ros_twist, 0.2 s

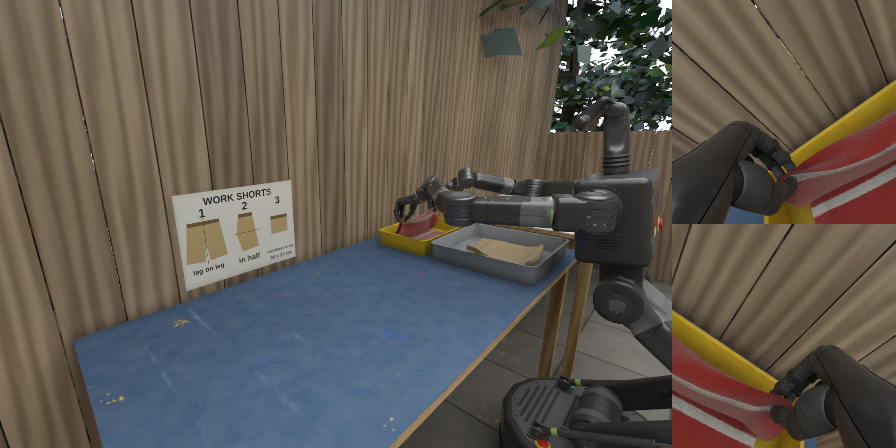R 729 -128 125, 27 0 -96, 96 -2 27, 3, tips 15 35 124, 24 51 126, 4 55 126, -13 47 122, -28 49 109. L 730 107 120, 26 -1 -97, -97 2 -26, 4, tips 17 -40 123, 22 -59 126, 4 -58 127, -13 -50 122, -27 -52 109. Base. Camera -107 1299 491, 71 -66 -26, -69 -73 -3

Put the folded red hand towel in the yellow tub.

right_twist: {linear: {x: -0.021, y: -0.002, z: -0.015}, angular: {x: 0.00, y: 0.00, z: 0.00}}
right_gripper: {position: 0.000}
right_thumb: {thumb_x: 0.000, thumb_y: 0.000, thumb_z: 0.000}
right_index: {index_x: 0.000, index_y: 0.000, index_z: 0.000}
right_middle: {middle_x: 0.000, middle_y: 0.000, middle_z: 0.000}
right_ring: {ring_x: 0.000, ring_y: 0.000, ring_z: 0.000}
right_little: {little_x: 0.000, little_y: 0.000, little_z: 0.000}
left_twist: {linear: {x: -0.021, y: -0.001, z: -0.010}, angular: {x: 0.00, y: 0.00, z: 0.00}}
left_gripper: {position: 0.000}
left_thumb: {thumb_x: 0.000, thumb_y: 0.000, thumb_z: 0.000}
left_index: {index_x: 0.000, index_y: 0.000, index_z: 0.000}
left_middle: {middle_x: 0.000, middle_y: 0.000, middle_z: 0.000}
left_ring: {ring_x: 0.000, ring_y: 0.000, ring_z: 0.000}
left_little: {little_x: 0.000, little_y: 0.000, little_z: 0.000}
cmd_vel: {linear: {x: 0.000, y: 0.000}, angular: {z: 0.00}}
